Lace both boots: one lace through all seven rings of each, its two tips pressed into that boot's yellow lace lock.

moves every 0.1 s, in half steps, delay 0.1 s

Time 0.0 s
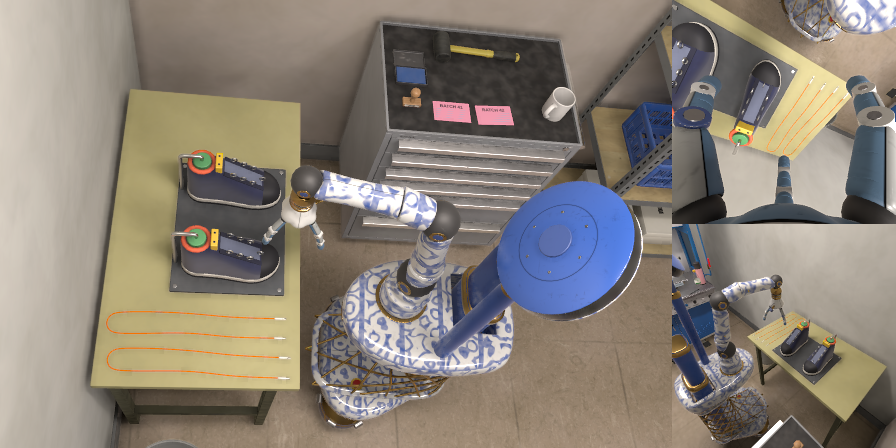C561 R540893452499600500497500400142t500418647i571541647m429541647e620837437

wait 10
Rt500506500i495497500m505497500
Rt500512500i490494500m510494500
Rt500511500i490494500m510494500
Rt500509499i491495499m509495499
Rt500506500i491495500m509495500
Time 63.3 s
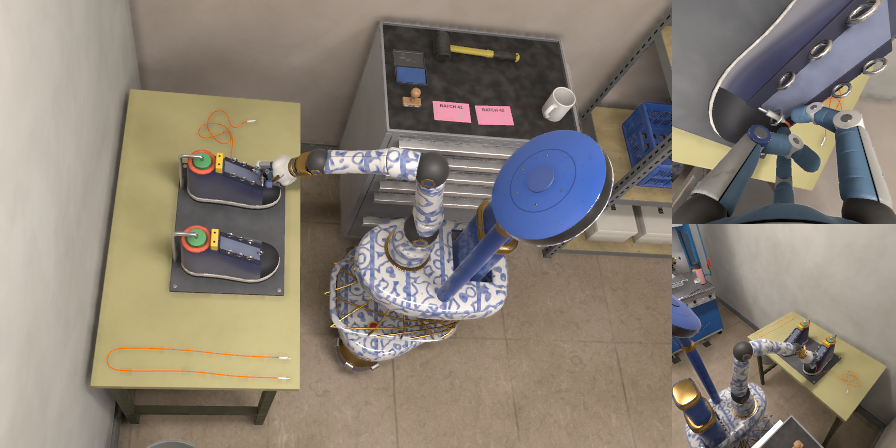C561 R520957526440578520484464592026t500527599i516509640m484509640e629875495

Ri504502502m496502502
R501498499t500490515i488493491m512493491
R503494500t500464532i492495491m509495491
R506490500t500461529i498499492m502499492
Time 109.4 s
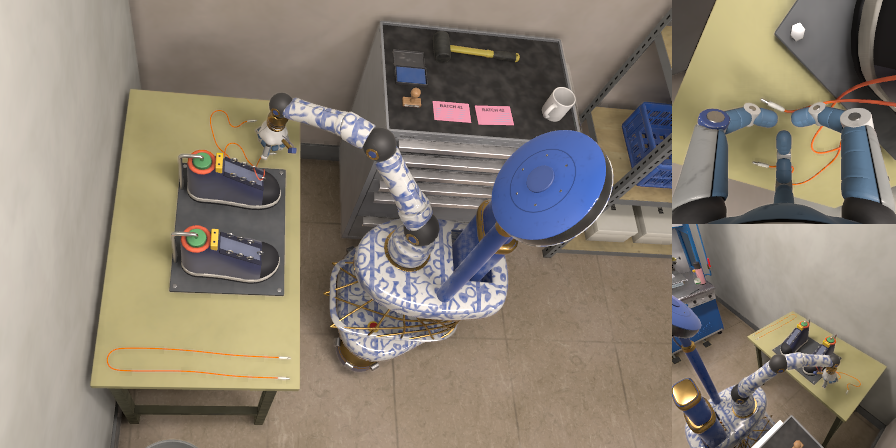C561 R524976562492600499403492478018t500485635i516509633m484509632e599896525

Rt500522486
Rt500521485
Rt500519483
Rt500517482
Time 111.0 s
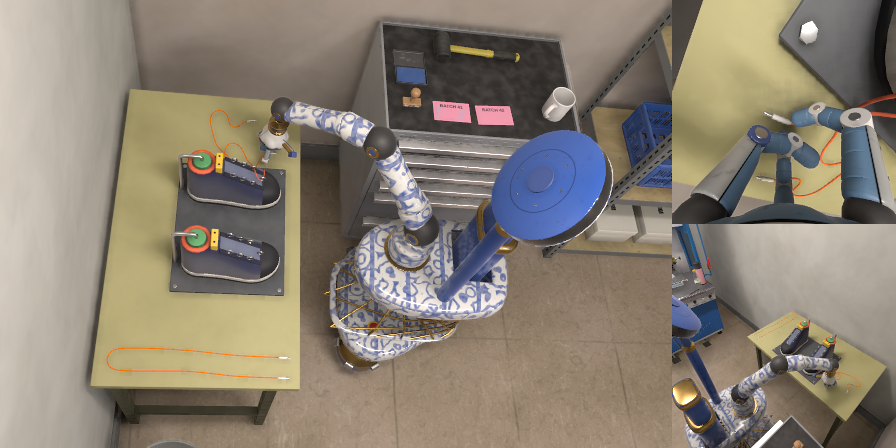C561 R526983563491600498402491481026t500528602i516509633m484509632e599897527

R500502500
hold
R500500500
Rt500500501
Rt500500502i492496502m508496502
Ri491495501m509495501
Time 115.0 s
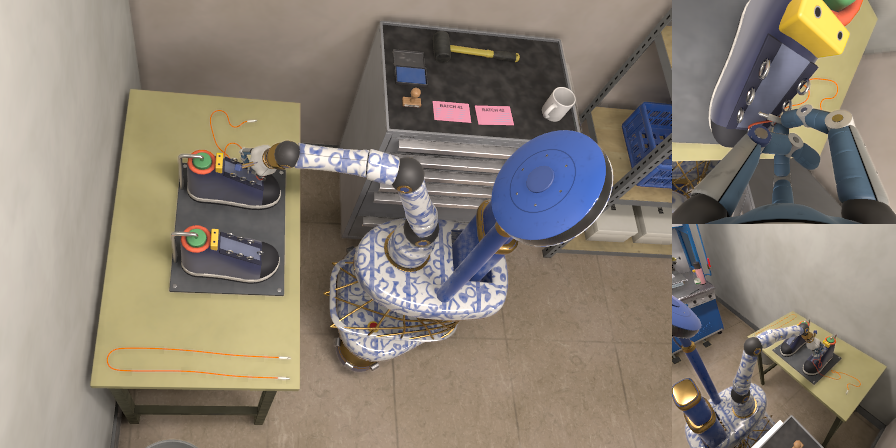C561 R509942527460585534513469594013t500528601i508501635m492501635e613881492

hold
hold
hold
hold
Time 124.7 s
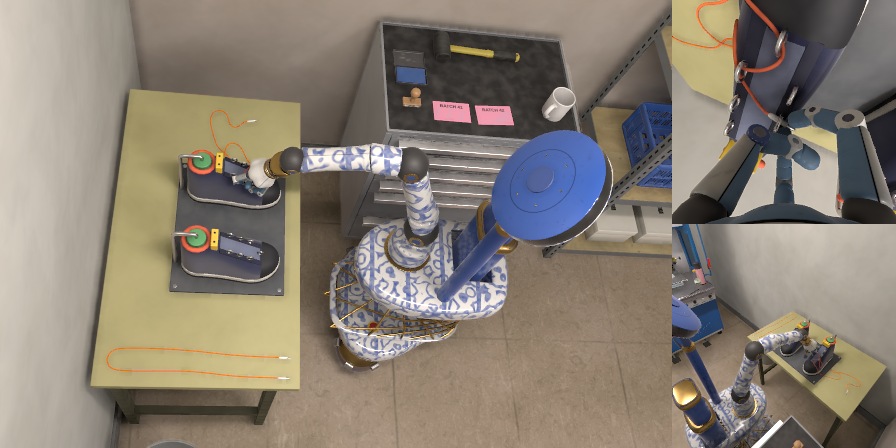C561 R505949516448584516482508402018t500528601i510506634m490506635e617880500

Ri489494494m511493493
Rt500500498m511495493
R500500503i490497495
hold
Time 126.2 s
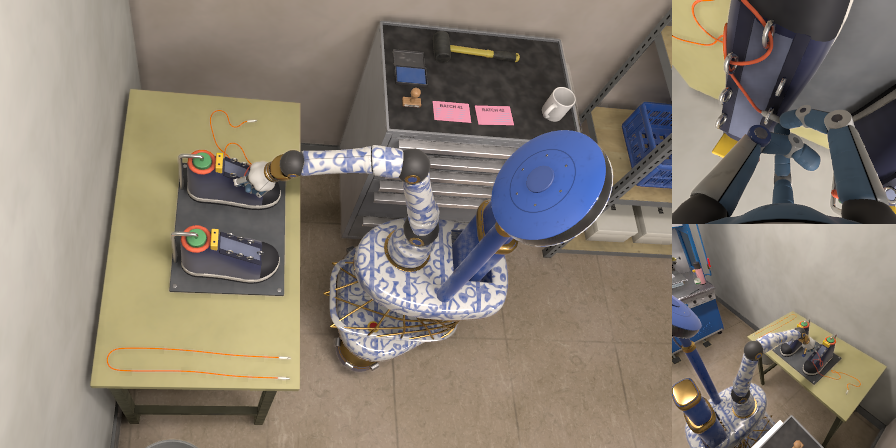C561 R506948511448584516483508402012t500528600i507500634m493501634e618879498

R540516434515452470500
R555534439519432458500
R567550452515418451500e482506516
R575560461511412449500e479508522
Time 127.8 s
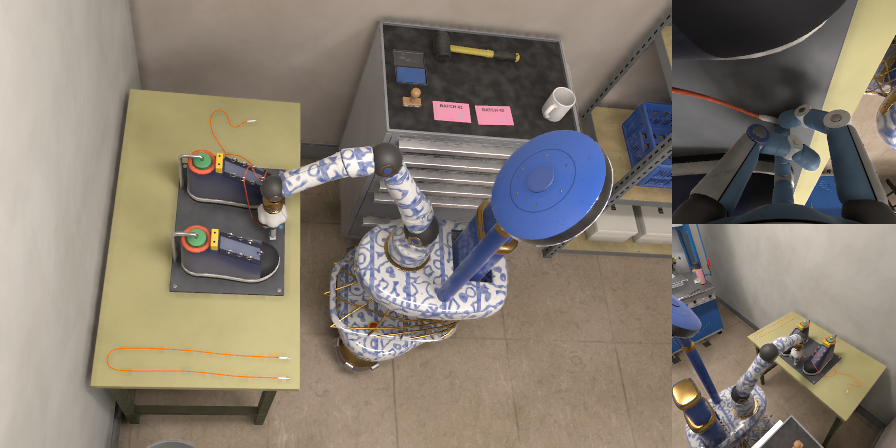C561 R530981493506600497591493459012t500528600i507499634m493502634e601889508

hold
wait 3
Ri495500498m506499497
Ri499500500m501500500
Rt500499500i501501500m499501500
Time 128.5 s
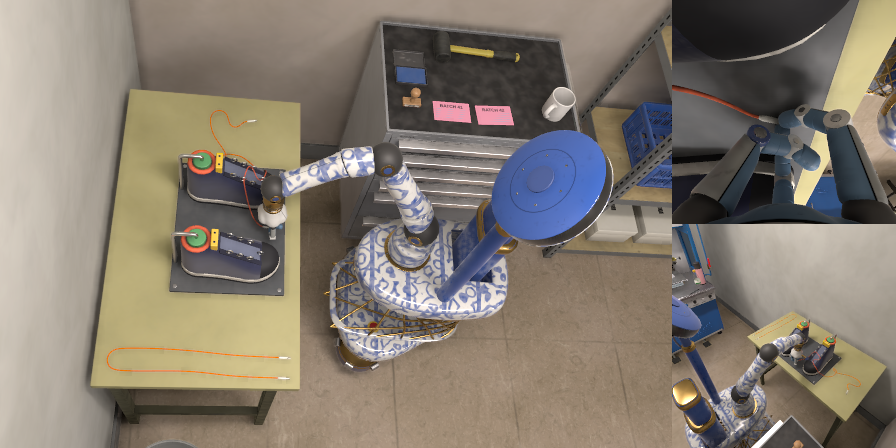C561 R530981493506600497591494459012t500528600i507498634m493502634e601889508

Rt500498501i502501500m498501500
R500494500t500497501i502502499m498501499
R500486500500502500500t500495504i502502499m497502499
R500476500501508501500t500481518i505506499m494504499
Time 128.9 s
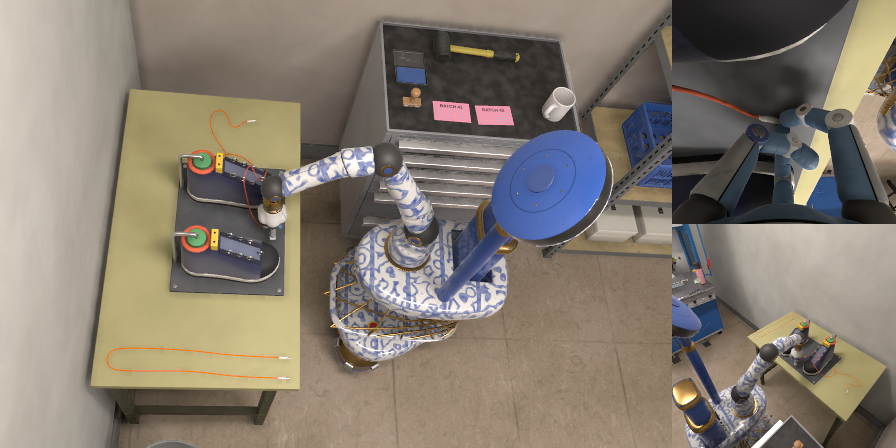C561 R530981493506600497591494459013t500526601i509499634m492503634e601888508

R500470500501518501500t500472523i508509499m491507499
R499476501503538500500t500470522i506507500m494505500
R496486501503560500500t500475515m498503500
R496492501504576502500t500484509i501502500
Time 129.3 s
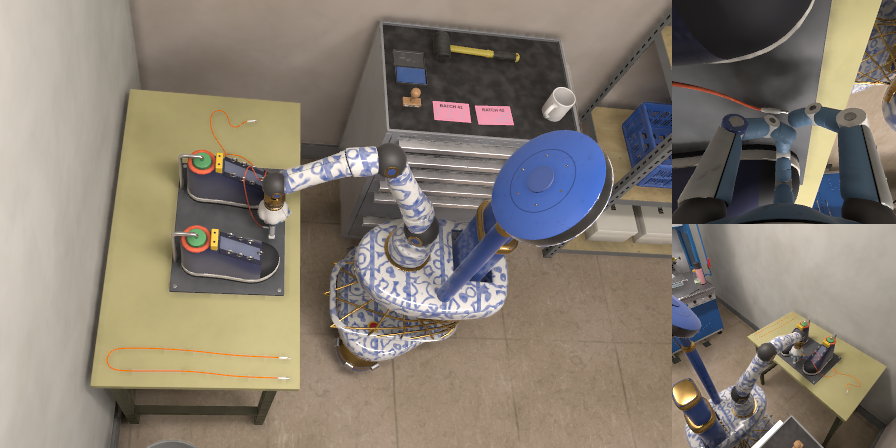C561 R530975493505600498584495445006t500500623i515507633m485508633e603887506

R496496501504586502500t500491505i500501500
R496500501504588502500t500495502
R494500503504590502500
R494498503506590503500
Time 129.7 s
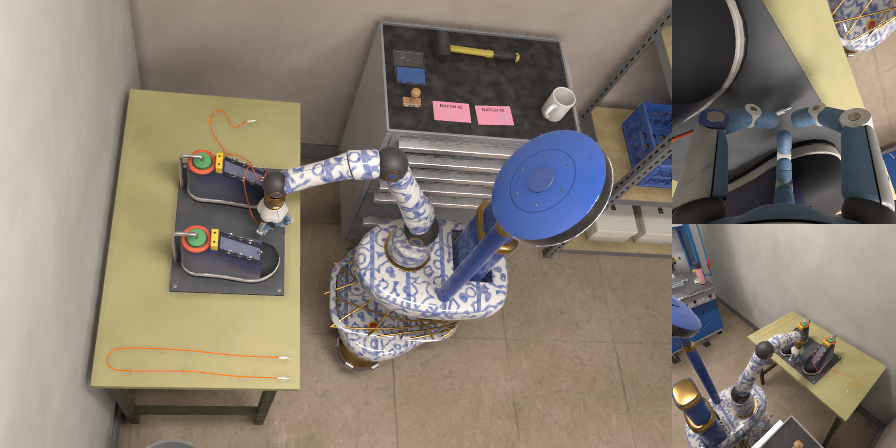C561 R529975493502600498536498407018t500484632i516509633m485509633e604886502

R494498503503590503500
R496498501501590504500
R496498501501590504500
R496498501501590504500
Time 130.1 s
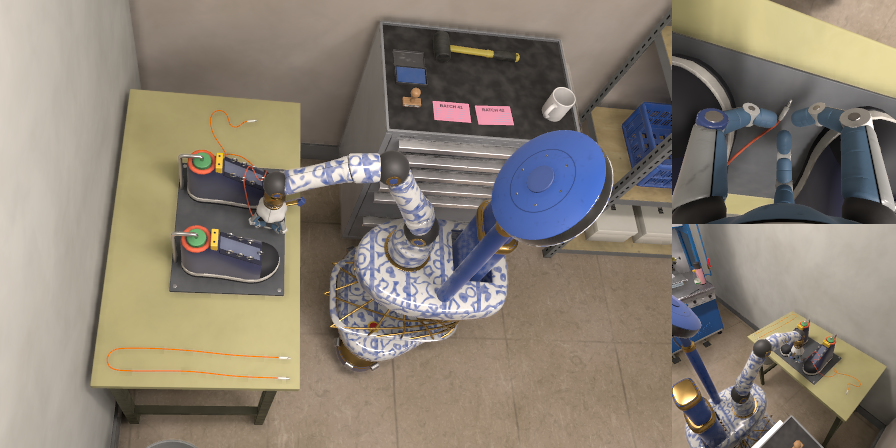C561 R528974494499600500469500405019t500483632i516509633m485509633e605885499

R497500503501588504500
R496500501498588504500
R496498501497590506500
R494498503497590506500
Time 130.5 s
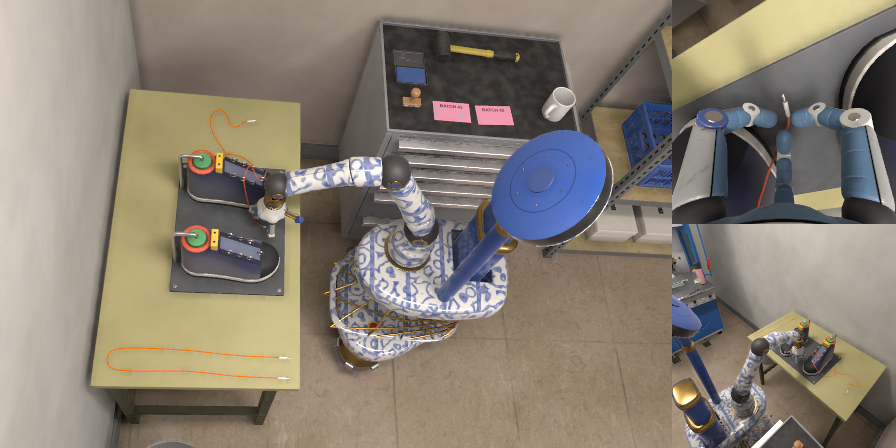C561 R527974494496600501416498446019t500483632i516509633m485509633e605884495

R496498501498590504500
R496500501498586504500
R497500503497576506500
R497498503497558506500
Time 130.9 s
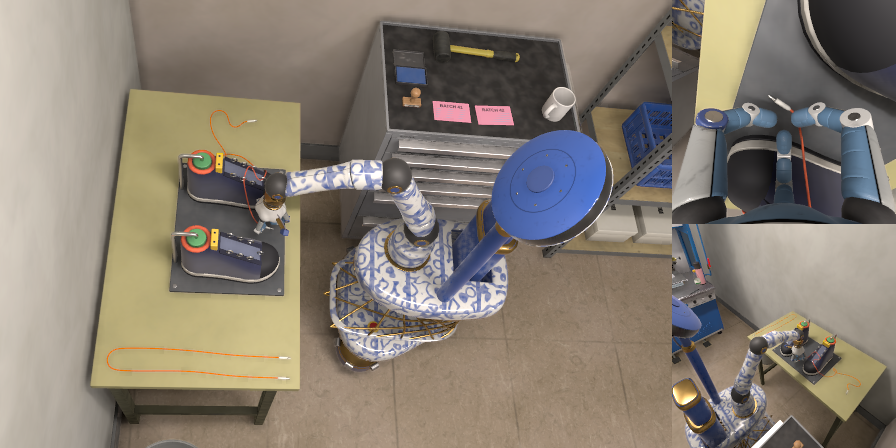C561 R526974494494600503401494511019t500483632i516509633m485509633e606884492

R497498500498538504500
R499500499500518503500
hold
hold
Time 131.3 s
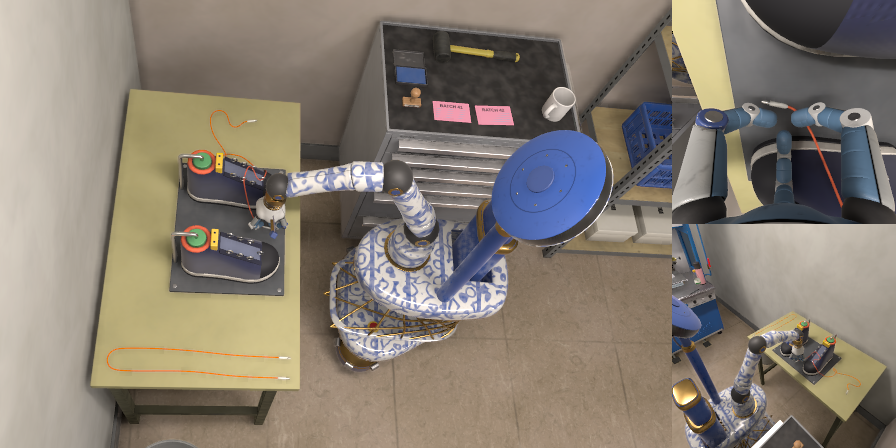C561 R525974494492600503409491541019t500483632i516509633m485509633e606884491

Rt500505504
Rt500511505
Rt500517497
Rt500522487
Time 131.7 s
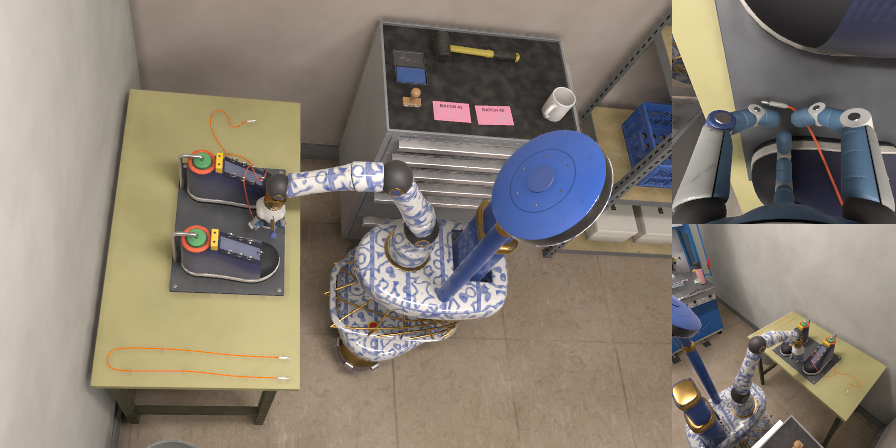C561 R525974494492600503409491541014t500490637i516509633m485509633e606884491

Rt500521485
Rt500519483
Rt500517482
Rt500515481
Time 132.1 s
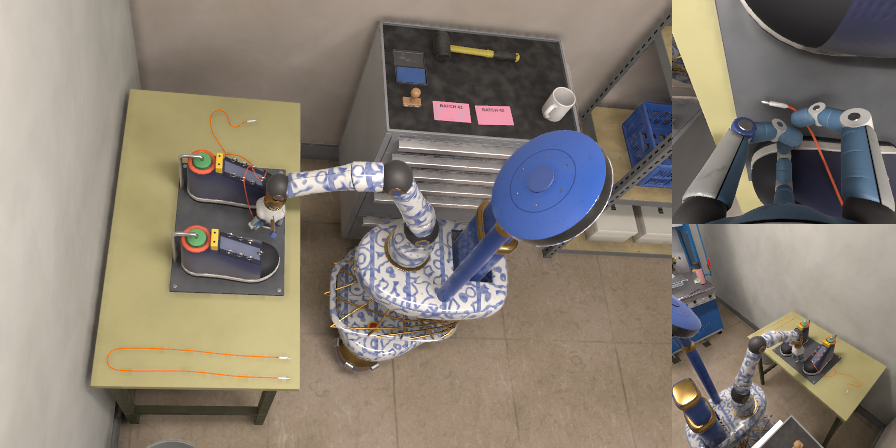C561 R525974494492600503409491541018t500515618i516509633m485509633e606884491

hold
Rt500505493
hold
hold
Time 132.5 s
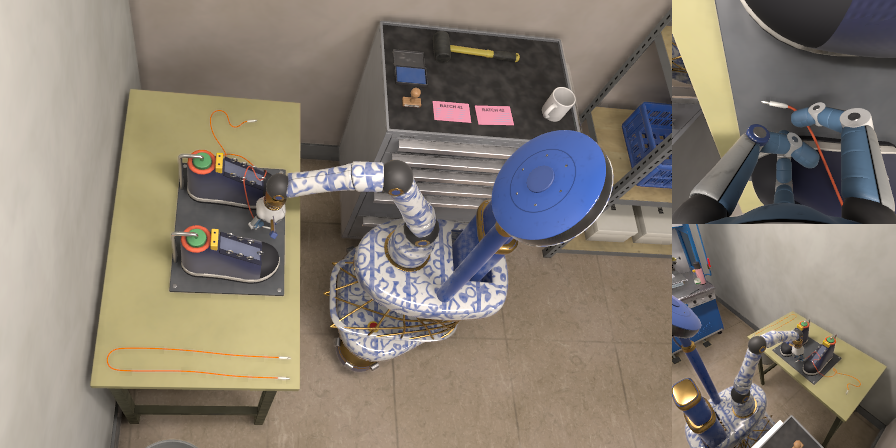C561 R525974495492600503409491541026t500528602i516509633m485509633e606884491

R501504499500490500500
R503512497499480499500t500500501
R504520496500474497500
R503524494501470499500
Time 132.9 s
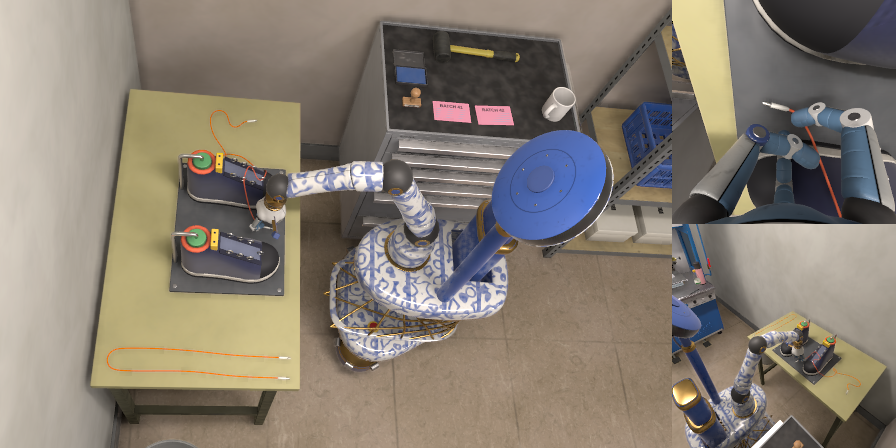C561 R525976494492600502405492531026t500528602i516509633m485509633e606884491

R502524496500478500500
R501522499500488500500t500500498
R501516499t500500497
R501508499t500500498
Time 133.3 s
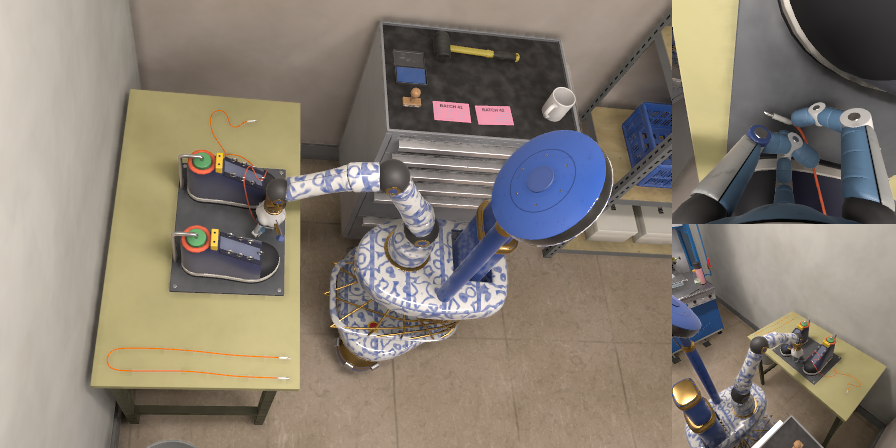C561 R526981493492600502402492518026t500528602i516509633m485509633e605885492

hold
R500500500
Rt500500501
hold
Rt500500502i492496502m508495502
Ri491495500m509495500
Ri490495499m509494499
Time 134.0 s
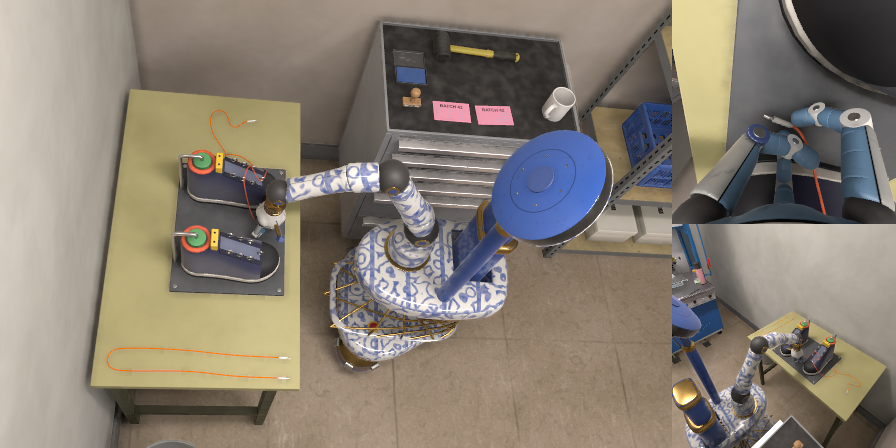C561 R526981493492600502402492518024t500528602i515508633m486508633e604885492

Rt500500498i489494496m511494495
Ri489494495m511494494
Ri489496494m512495493
Rm512497493
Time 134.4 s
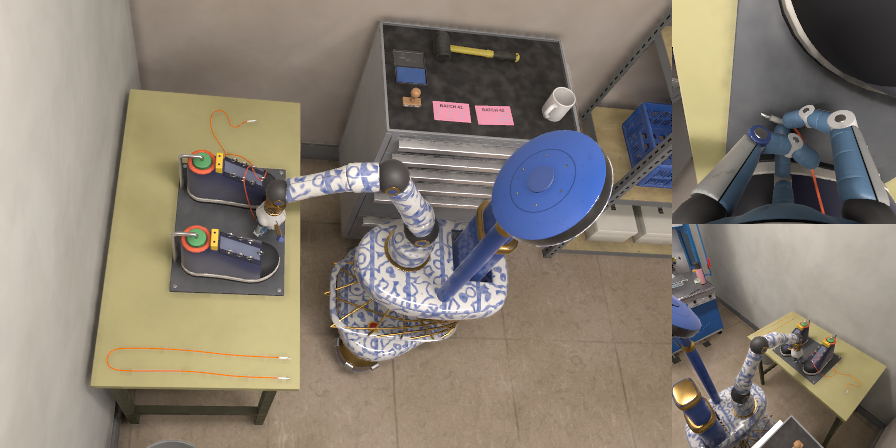C561 R526981493492600502402492518014t500528601i508502634m492502634e604885492

Ri489499494m512499493
Rt500500501m511499494
hold
hold
R500490500499498501500
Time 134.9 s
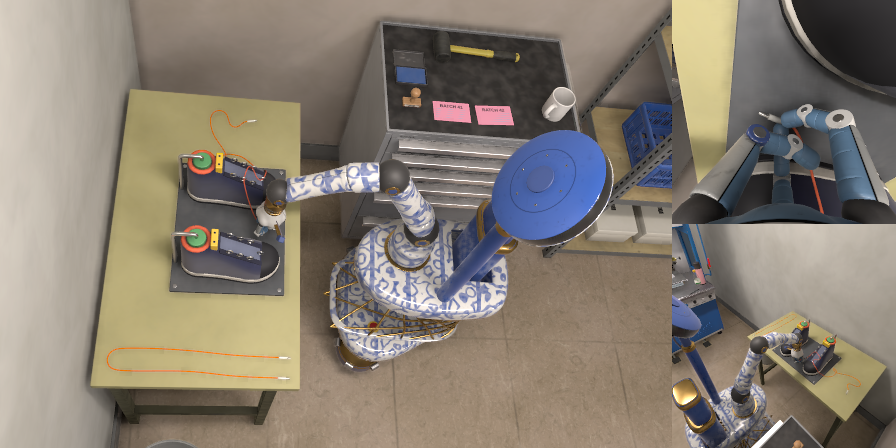C561 R526981493492600502402492518013t500528601i508501634m492501634e604885492

R499476501499492501500
R493452501498476504500
R487432501498458507500
R484414504497436511500
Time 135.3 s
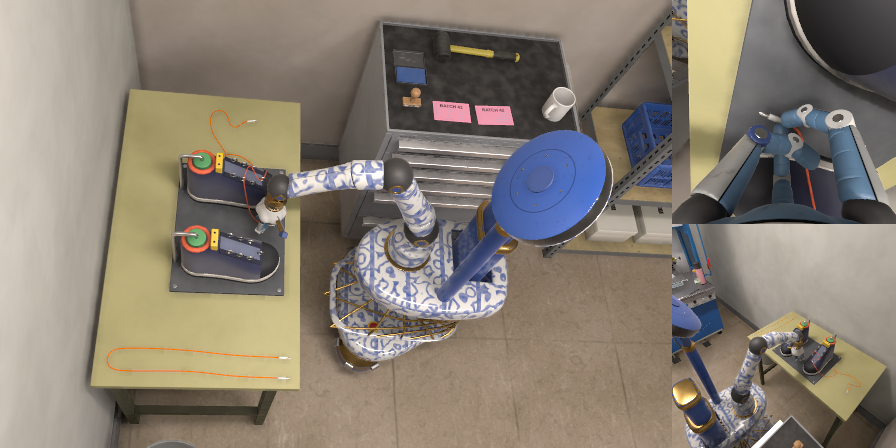C561 R525974493490599500401490505013t500528601i508501635m492501635e607883493

R479404503496418517500
R476400503498412521500
R474402505502410523500
R471410513506410527500
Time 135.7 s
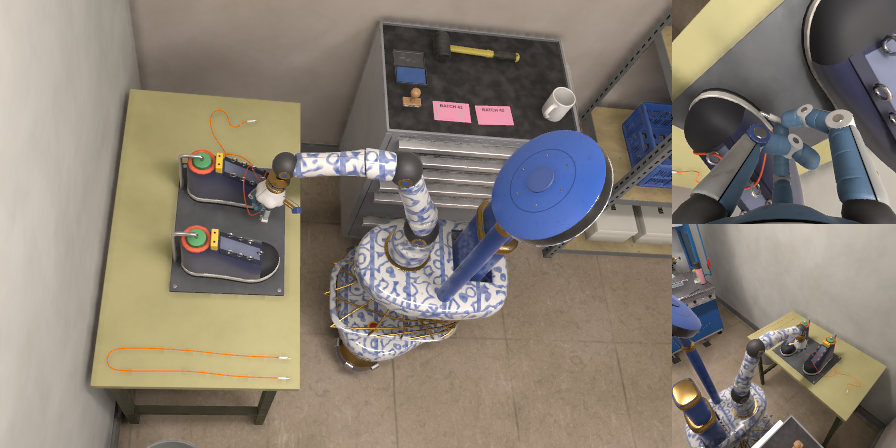C561 R520952494479597489418477448013t500528601i508501635m492501635e613881497

R468422527506410530500
R461442546508412533500
R455460563513416535500
R454476572511426533500
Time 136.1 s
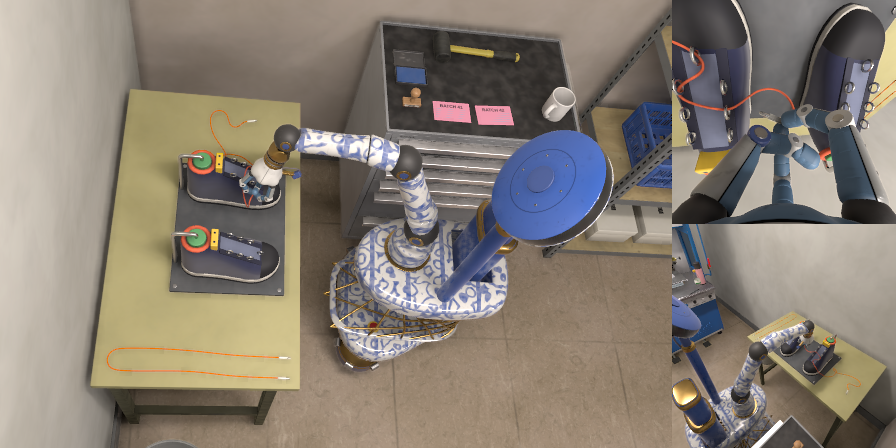C561 R512937501468592478475469408013t500528601i508501635m492501635e613881502

R459490573510438529500
R466506566508460520500
R475516556505480512500
R484516542
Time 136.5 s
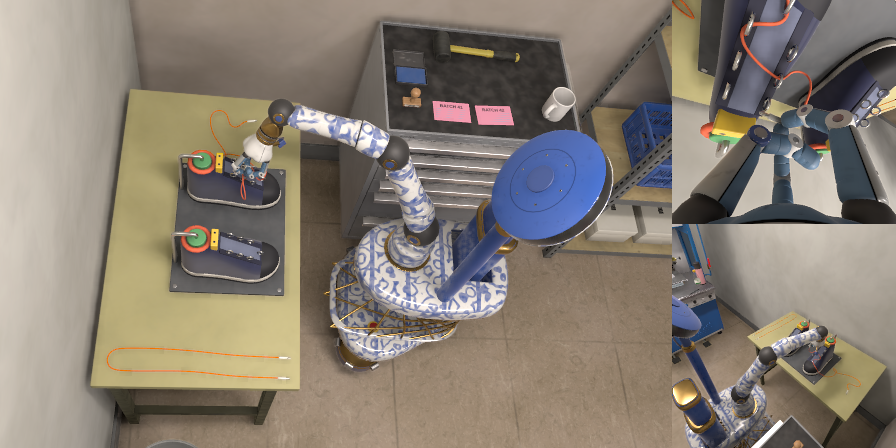C561 R504936516463588470517475405013t500528601i508501635m492501635e606887512

R492512527
R497506511
hold
R500500500
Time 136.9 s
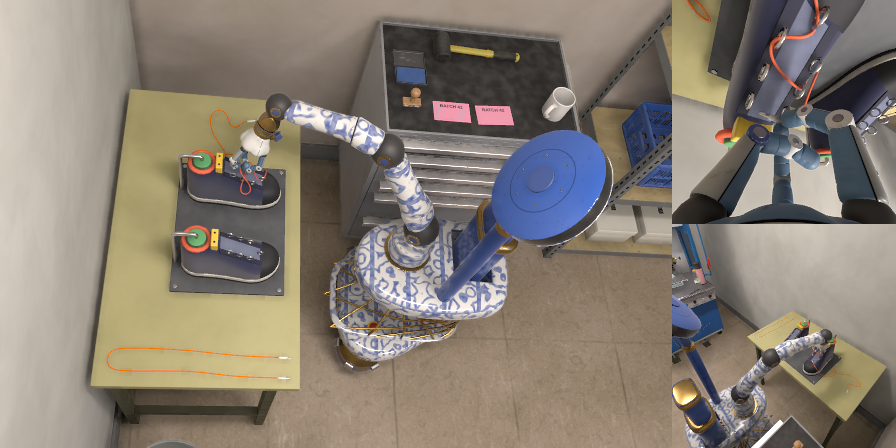C561 R502938520462588470519476405013t500528601i508501635m492501635e603890516

hold
hold
hold
R497504500
R496508501
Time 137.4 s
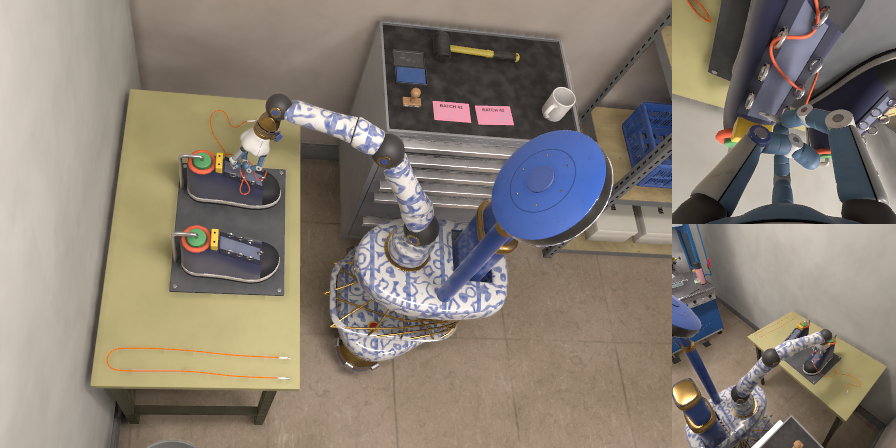C561 R502938520462588471519476405013t500528601i508501635m492501635e603890516

R491512502500502500500
R490514504501504501500
R490514507503506500500
R493512510504506502500
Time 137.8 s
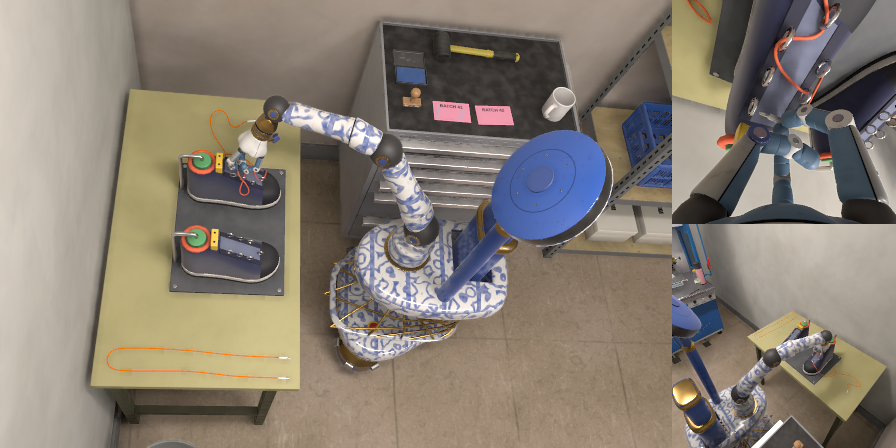C561 R500941521461588472517477404013t500528601i508501635m492501635e602890516

R492508512507506502500
R495506515510506499500
R497506514511508498500
R497506514513510499500
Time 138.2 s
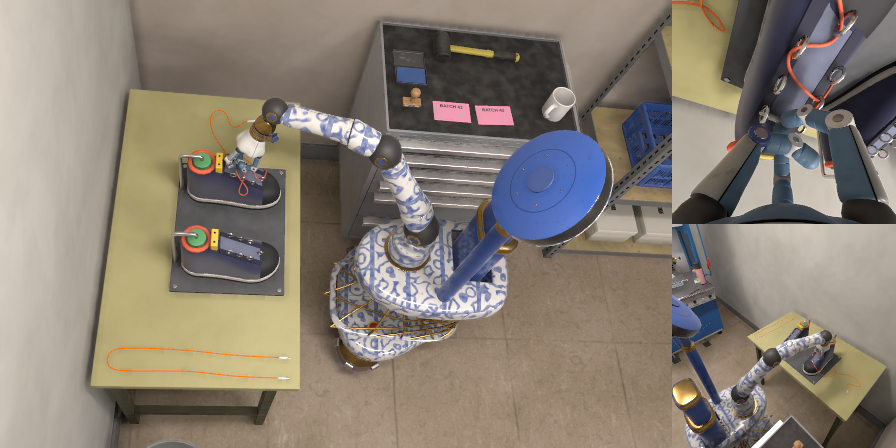C561 R498943524460589479513482402013t500528601i508501635m492501635e601891515

R497504514511510500500
R498504513511508500500
R500504511508506500500
R500502506506504500500
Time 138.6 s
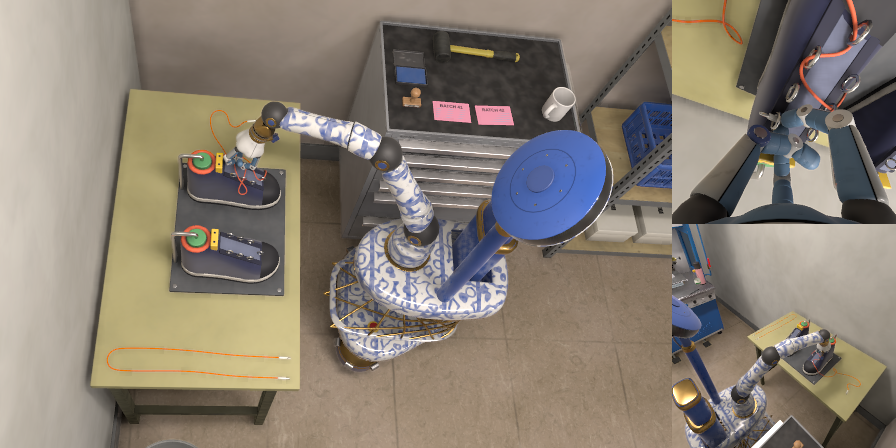C561 R498944528459591489506490401013t500528601i508501635m492501635e602890513

hold
hold
hold
Ri493499496m507499496
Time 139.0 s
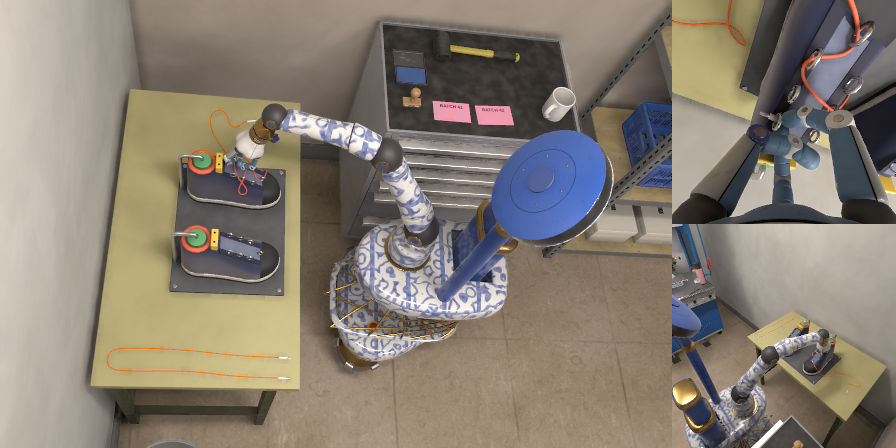C561 R498944528459591491505492400013t500528601i508501635m492501635e602889512

Rt500499501
hold
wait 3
Rt500500499i502501500m498501500
hold
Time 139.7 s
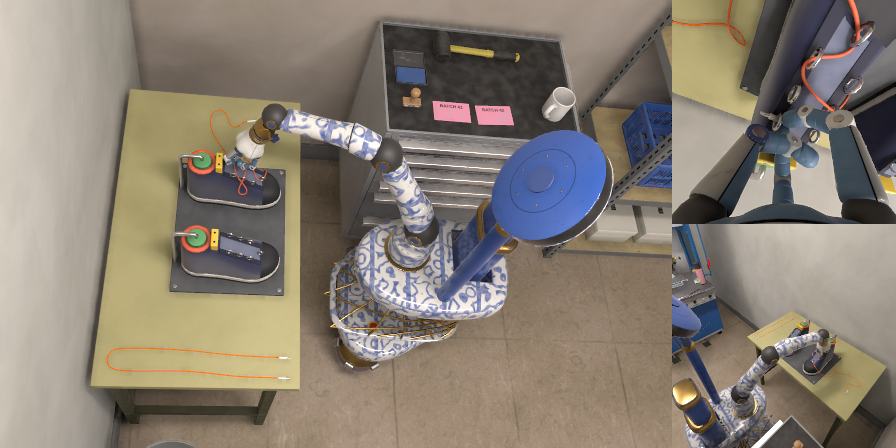C561 R498944528459591491505492400013t500527602i508502635m492502635e602889512

Rt500500498i503502502m496502502
Ri504502502
R500500500i503503502m497502502
Ri503503502m497502502
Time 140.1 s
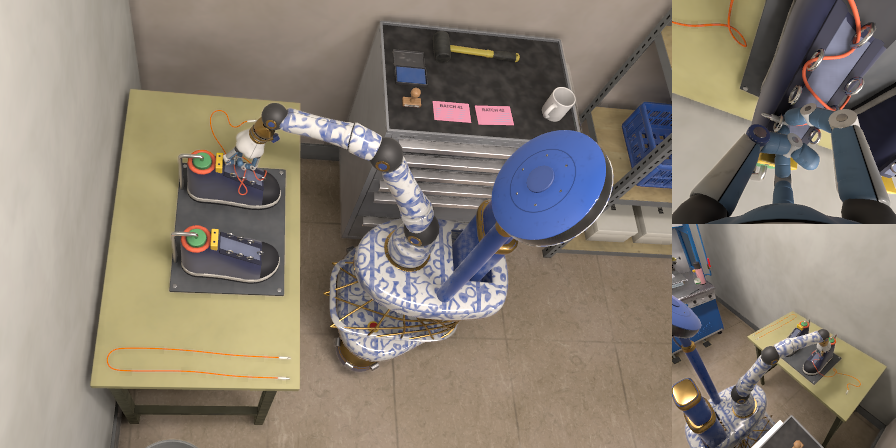C561 R498944528459591491505492400018t500527600i512504637m489504637e602889512

Rt500499500i503503502m497502502
Ri503503502m497503502
Ri503503502m497503502
Rt500500499i503503502m497503502
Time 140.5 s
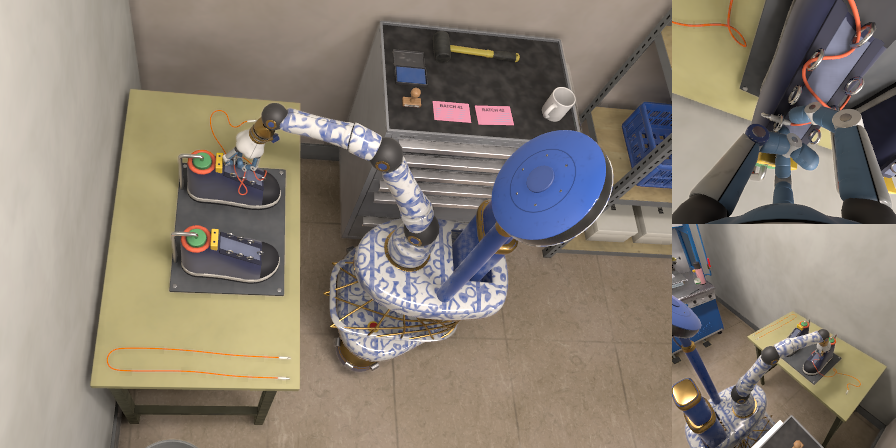C561 R498944528459591491505492400023t500526600i515507639m486506638e602889512

Rt500501498i503503502m498504502
Ri504502502m498505502
Ri504502502
Rt500500501i504502502m497504502
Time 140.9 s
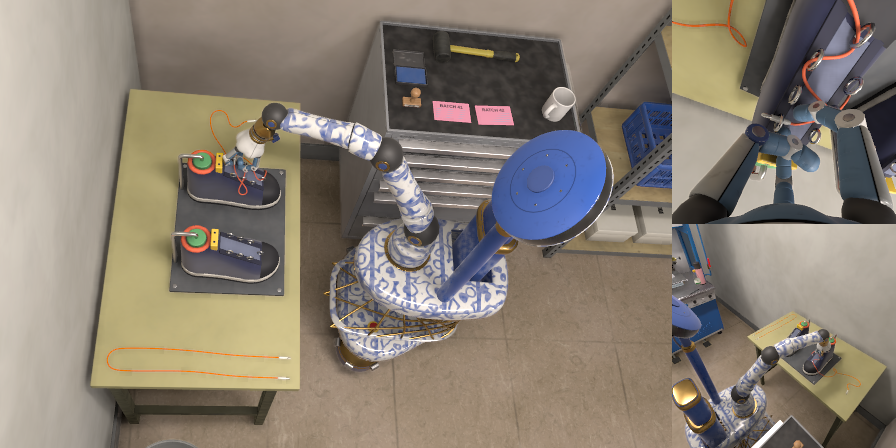C561 R498944528459591491505492400027t500527599i519510641m485509639e602889512

Ri504502502
Rt500497507i497499496m501499496
R500498500t500473527i494497490m500499492
R504492499t500458532m500499491
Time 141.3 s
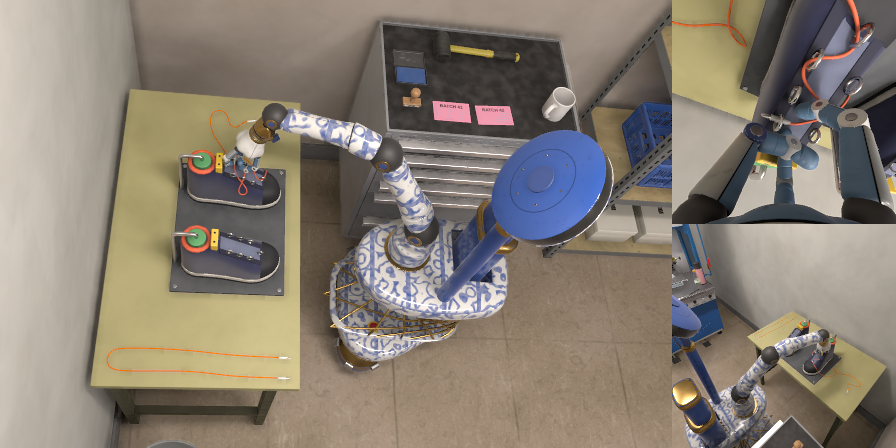C561 R498944528459591491505492400027t500525603i520511641m486509638e602889512

R511484500499502499500t500463523m499500496
R515476502497504500500t500478509m499500500
R513478505490520498500t500487505
R511482503482538498500t500495502
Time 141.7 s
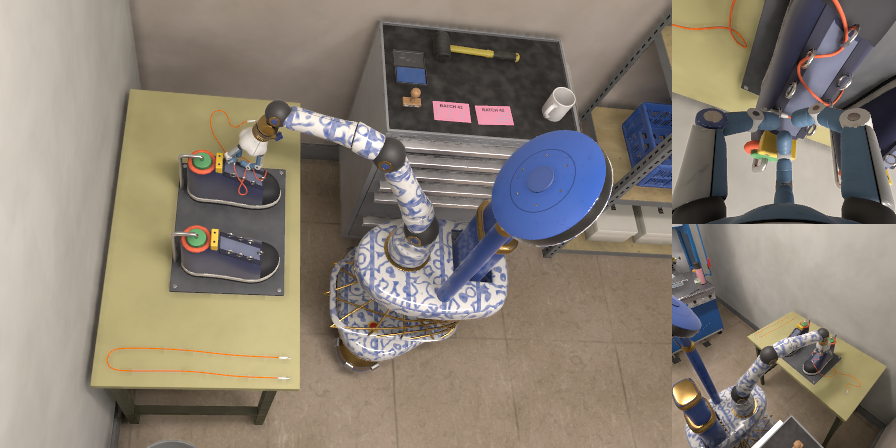C561 R500940528459591490501490401017t500485631i515509633m485509632e604888512

R507486502472556496500
R506490503465572494500t500501500
R501494504459580494500
R500496506459580494500
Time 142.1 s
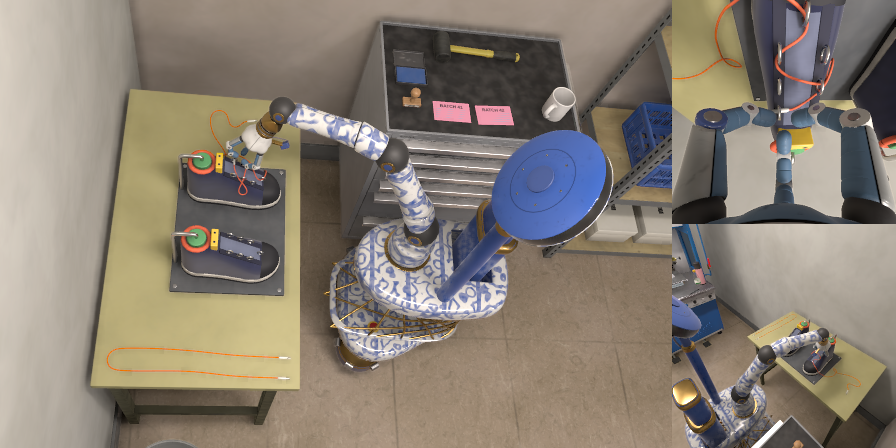C561 R502938529457590489456469415019t500482633i515509633m485509632e605887510

R500496506458580493500
R501496504455582492500
R501498504455582492500
R500502506457580491500
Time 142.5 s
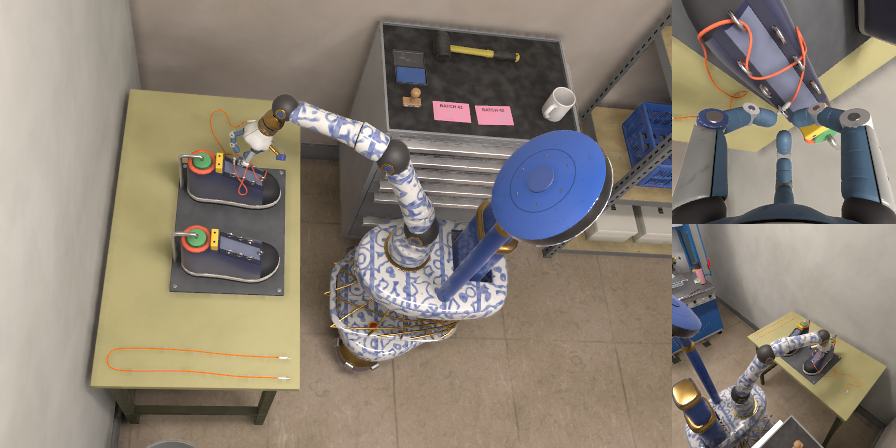C561 R502937530454588487417452470019t500482633i515509633m485509632e606886509

R500504506457578491500
R500504506454578491500
R501502507454580491500
R500504508454580491500
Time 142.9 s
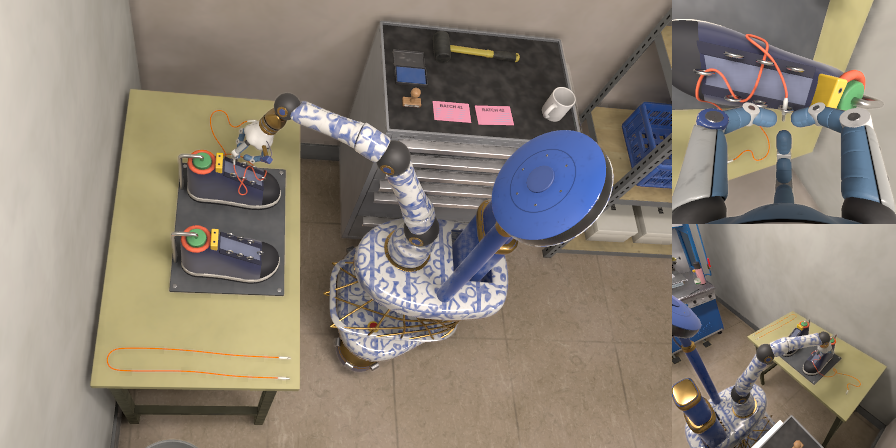C561 R502937531452586485417460538019t500482633i515509633m485509632e606886508

R498504504452578489500
R498504504452576489500
R500506506452574489500
R500504506455570490500
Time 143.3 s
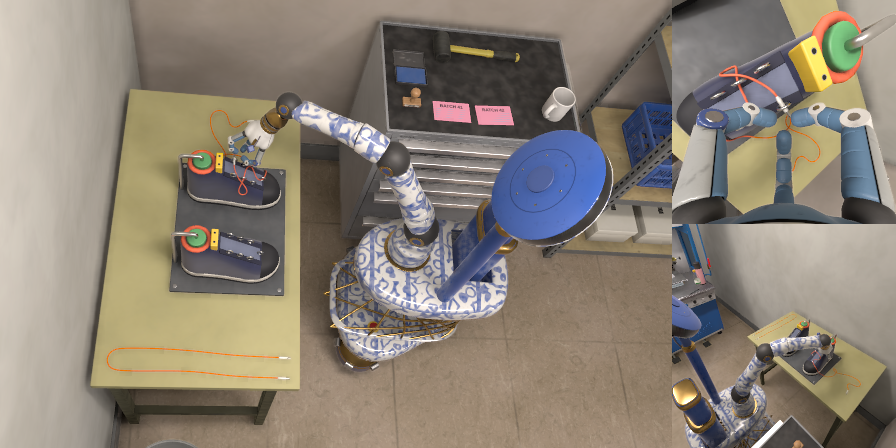C561 R501938532449584483453489587019t500482633i515509633m485509632e606886507

R500502506465556491500
R500502503475538493500
R501500501486520497500
hold
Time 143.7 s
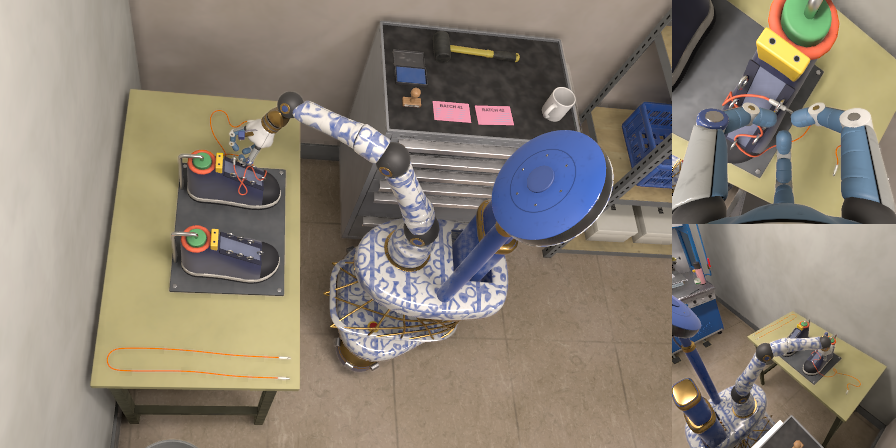C561 R501939533447583482488514598019t500482633i515509633m485509632e606886506

R500500500
hold
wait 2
Rt500509504
Rt500513503
